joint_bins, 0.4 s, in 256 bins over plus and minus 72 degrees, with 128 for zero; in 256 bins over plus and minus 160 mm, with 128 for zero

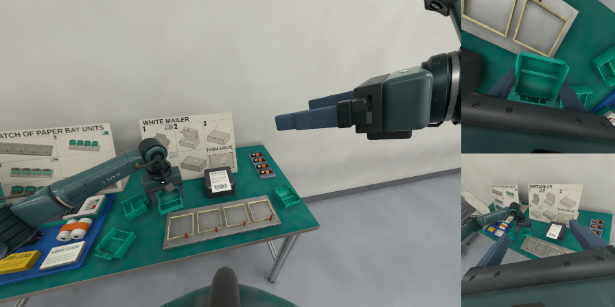R joints 71 55 -18 142 -92 81 40, 349 -125 456, 64 65 -42, 70 -71 -5, 110. L joints 61 42 -65 98 -111 98 -107, 472 205 92, 1 1 -100, -39 92 1, 75. Torso joints 404. Base. Camera 117 -3 547, 81 -2 -59, -3 -100 0

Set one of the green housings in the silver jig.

128 128 128 128 128 128 128 255 121 131 126 149 126 128 127 139 127 128 128 128
